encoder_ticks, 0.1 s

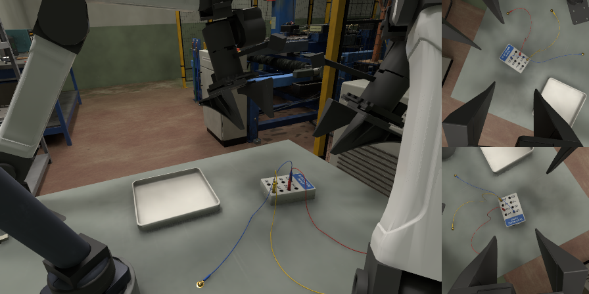R joints 1 29 80 86 68 57, 377 -195 111, -24 37 -90, 85 53 -1, 75. L joints 39 34 62 76 70 103, 355 -65 144, -11 -36 -93, -89 45 -7, 75. Camera -100 -234 313, 79 44 -43, 47 -88 -4
2062,2373,2958,3027,2820,2693,75,2490,2434,2751,2912,2842,3214,75

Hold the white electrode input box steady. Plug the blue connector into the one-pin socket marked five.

2062,2373,2957,3028,2823,2696,74,2489,2429,2762,2913,2841,3213,75
